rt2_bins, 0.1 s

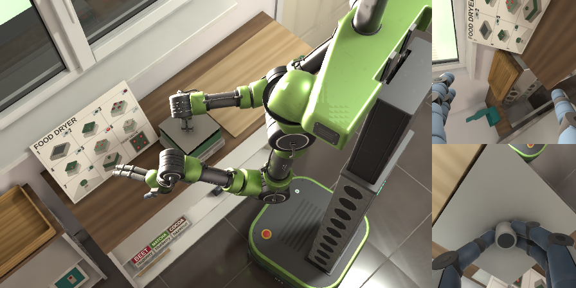R 533 139 166, 0 0 -100, -57 82 0, 19, tips 0 -18 144, 12 18 146, -12 18 146. L 467 488 320, 78 32 -54, -54 -9 -83, 126, tips 0 75 145, 12 -74 147, -12 -74 147. Camera -195 824 1763, 32 -37 -87, -80 -59 -5

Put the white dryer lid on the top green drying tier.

0 128 128 123 129 130 128 247 128 128 128 128 128 128 128 128 128 128 128 128 128 128 128 0 128 128 128 128 128 128 128 128 128
